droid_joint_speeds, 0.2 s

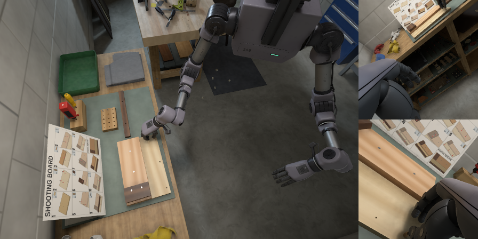R joints -3 16 92 -18 -73 68, 426 -458 56, 1 0 -100, 47 -88 0, 14, tips 14 32 124, 22 62 125, 5 61 125, -11 40 66, -27 38 60. L joints 15 26 85 -121 84 117, 489 249 161, 0 0 -100, -47 88 0, 88, tips 15 5 124, 25 -98 126, 5 -98 125, -15 -99 122, -38 -94 107. Torso joints 780. Base. Camera 856 -208 1109, -49 -10 -87, -24 97 2

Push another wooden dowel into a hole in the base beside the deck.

[-0.03, -0.04, -0.04, -0.04, 0.07, 0.03, 0.85, 0.000, 0.000, 0.000, 0.000, 0.000, 0.000, 0.000, 0.000, 0.000, 0.000, 0.000, 0.000, 0.000, 0.000, 0.000, 0.00, 0.00, 0.00, 0.00, 0.00, 0.00, 0.08, 0.000, 0.000, 0.000, 0.000, 0.000, 0.000, 0.000, 0.000, 0.000, 0.000, 0.000, 0.000, 0.000, 0.000, 0.000, -0.001, 0.000, 0.000, 0.00]
